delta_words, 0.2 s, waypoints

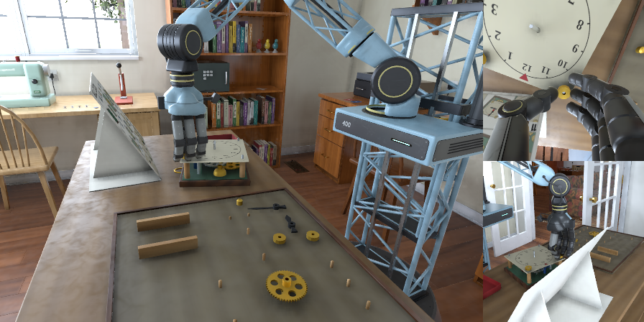R -147 294 790, 0 100 0, 43 0 -90, 20, tips 0 -21 175, 30 17 177, 0 22 178, -30 17 177. Base. Camera 396, 1 38 93, 100 -2 0

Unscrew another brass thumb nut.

R down 2 near 1 ccw 24 close 15t500505498i500500500m500493498r500501500 B500500500
